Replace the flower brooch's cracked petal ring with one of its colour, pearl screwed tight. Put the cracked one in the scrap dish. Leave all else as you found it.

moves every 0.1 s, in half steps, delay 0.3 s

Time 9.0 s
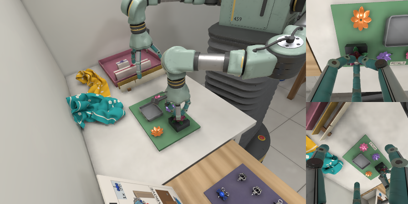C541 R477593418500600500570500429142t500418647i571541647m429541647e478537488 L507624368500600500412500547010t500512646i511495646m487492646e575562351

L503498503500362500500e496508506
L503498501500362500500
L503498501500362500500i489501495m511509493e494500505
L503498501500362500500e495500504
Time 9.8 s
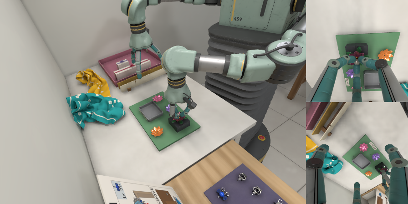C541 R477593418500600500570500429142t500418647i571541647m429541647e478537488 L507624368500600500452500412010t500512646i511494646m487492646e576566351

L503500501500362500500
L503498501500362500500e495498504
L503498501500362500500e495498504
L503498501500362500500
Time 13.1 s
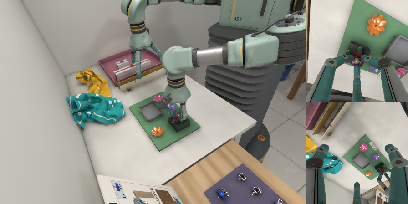C541 R477593418500600500570500429142t500418647i571541647m429541647e478537488 L507625369500600500403500524022t500519647i516491646m483490647e574552351

L503498501501646502500
L503498501501646502500
L503496501500646500500
L504496500500646500500
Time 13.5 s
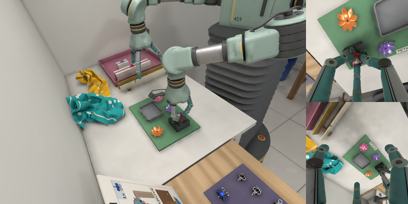C541 R477593418500600500570500429142t500418647i571541647m429541647e478537488 L507625369500600500451500587022t500519647i516491646m483490647e573548351

L504498500500644500500
L504498500500638500500e497502503
L504498500500600500500
hold
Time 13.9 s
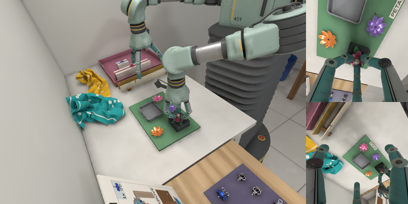C541 R477593418500600500570500429142t500418647i571541647m429541647e478537488 L507625369500600500531500595022t500519647i516491646m483490647e573546352

hold
hold
hold
hold
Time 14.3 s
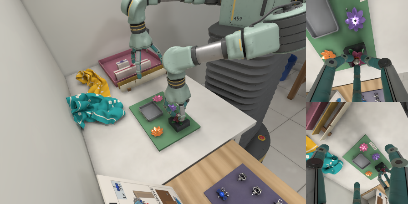C541 R477593418500600500570500429142t500418647i571541647m429541647e478537488 L507625369500600500575500566022t500519647i516491646m483490647e573545352

L503496501500496500500t500495500i496502500m504502500
L503496501500490500500
L503496501500470500500t500495500i496502500m505503500
L502498499500446500500t500495500i496502500m505503500
L503498501500414500500t500495500i498501500m501500500
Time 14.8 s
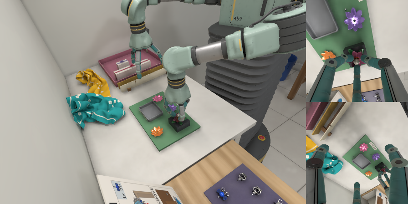C541 R477593418500600500570500429142t500418647i571541647m429541647e478537488 L507625369500600500575500566021t500518647i516491646m483491647e573545352

L503498501500388500500t500498499i497502499m504502498
L504498500500372500500t500495497i493504496m508505495
L504498498500366500500t500493495i488506493m512509492
L504498498498364501500
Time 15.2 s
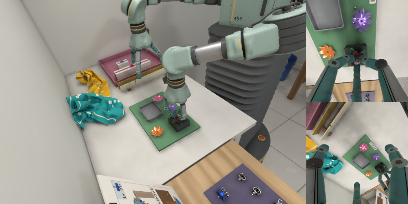C541 R477593418500600500570500429142t500418647i571541647m429541647e478537488 L507625369501600500556500583013t500513647i513493647m487492648e573546352

L503496501498362501500m511507494
L504496500498362501500
L504496500500362500500i489504494
L504498500500362500500m510507494
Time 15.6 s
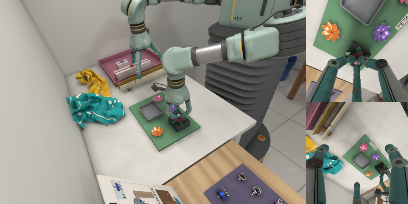C541 R477593418500600500570500429142t500418647i571541647m429541647e478537488 L507625368501600500486500599011t500513646i512494646m488493646e573548351

L503498501500362500500
L503498501500362500500
L503498501498362501500
L504496500500362500500
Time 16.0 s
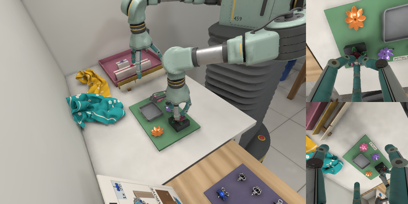C541 R477593418500600500570500429142t500418647i571541647m429541647e478537488 L507625368500600500420500560011t500513646i512494646m488493646e573550351

L505496502500362500500e503530501
L504496500500362500500
L503498501500362500500
L503498501500362500500
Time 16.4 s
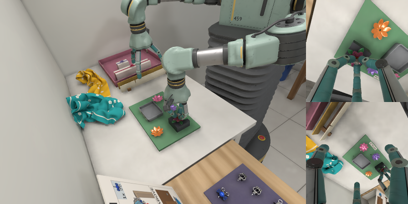C541 R477593418500600500570500429142t500418647i571541647m429541647e478537488 L507625368500600500401500486011t500513646i512494646m488493646e574552350

L503498501500362500500
L503498501500364500500
L503498501500364500500
L503496501500362500500
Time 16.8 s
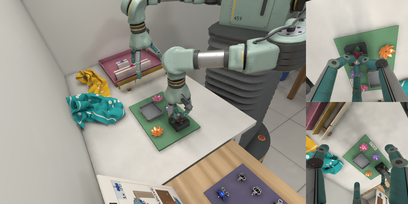C541 R477593418500600500570500429142t500418647i571541647m429541647e478537489 L507625368500600500439500420011t500513646i512494646m487493646e575557350

L503496501500362500500
L503496503500362500500
L503496503500362500500
L503498503500362500500
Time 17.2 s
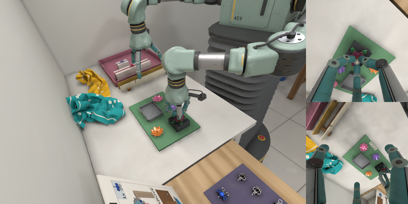C541 R477593418500600500570500429142t500418647i571541647m429541647e478537489 L507625368500600500513500401011t500513646i512494646m487493646e575560350

L503498501500370500500i488503495
L503498501500406500500
L504498500500448500500
hold
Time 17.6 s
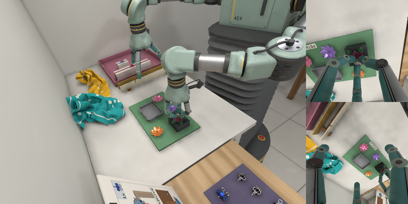C541 R477593418500600500570500429142t500418647i571541647m429541647e478537489 L507624369500600500579500439011t500513646i512494646m487493646e576564351

Lt500495498i492502496m508504496
hold
hold
L502498499500504500500t500497499i496501498m504502498
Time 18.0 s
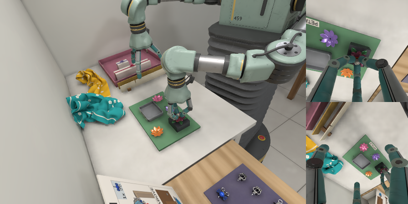C541 R477593418500600500570500429142t500418647i571541647m429541647e478537489 L507625369500600500597500475011t500513646i511493646m487493646e576566352

L502498499500514500500t500500499i499500500m500501500
L503496501500552500500t500501500i501499500m499499500e495498502
L503496501500594500500t500503500i502499500m498499500
L503498501500626500500t500503500i503498500m498498500
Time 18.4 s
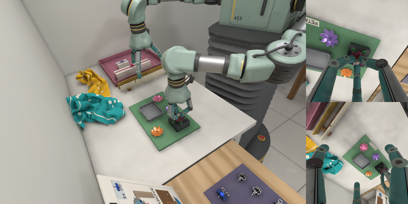C541 R477593418500600500570500429142t500418647i571541647m429541647e478537489 L507625369500600500597500475012t500513646i512493646m487493646e576567352

L502496499500640500500
L504496498501644502500i502499500
L504496498501644502500
L504498500502646499500
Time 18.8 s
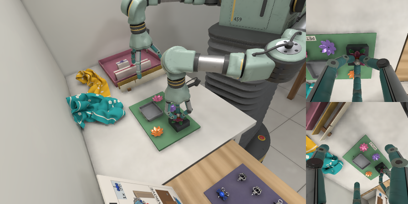C541 R477593418500600500570500429142t500418647i571541647m429541647e478537488 L507625369500600500578500438017t500516646i513492646m484492647e575565351

L503496501500646500500t500501500i501499500
L503496501500646500500
L503496501500646500500t500502501
L504498500500646500500i501500500
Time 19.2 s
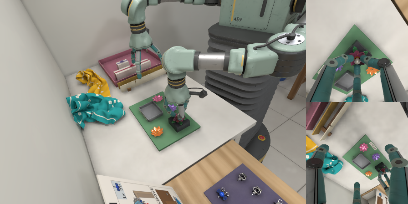C541 R477593418500600500570500429142t500418647i571541647m429541647e478537488 L507625368500600500508500400019t500517646i515491646m484491647e575560350

L504498500500646500500
L504498500500646500500
L503496501501646502500
L503496501502646499500e492490508
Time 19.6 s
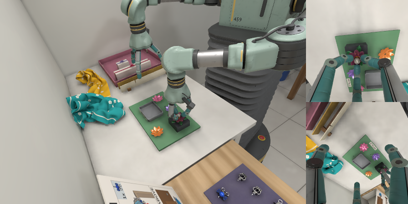C541 R477593418500600500570500429142t500418647i571541647m429541647e478537488 L507624369500600500432500427021t500519647i516490646m484491647e574555350

L504496498502646499500
L504498498500646500500
L504498498501646502500
L503498501501646502500
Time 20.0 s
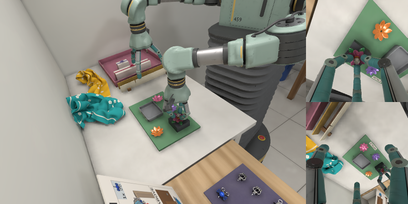C541 R477593418500600500570500429142t500418647i571541647m429541647e478537488 L507624369500600500400500500022t500519647i516491646m484491647e574551350

L503496501500648500500
L503496501500648500500
L504496500500646500500
L504498500502646499500
